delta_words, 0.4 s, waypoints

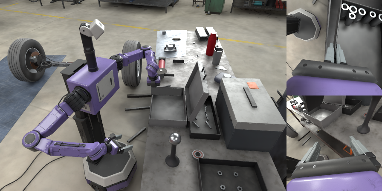R -137 950 745, 66 44 60, 67 1 -74, 94. L 57 925 1193, 8 100 3, 99 -7 -15, 9. Camera 1933, -2 63 78, 100 3 0

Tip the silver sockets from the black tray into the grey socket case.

R left 1 L right 3 up 10 away 10 tipnear 18 cw 2 tipleft 5 close 9
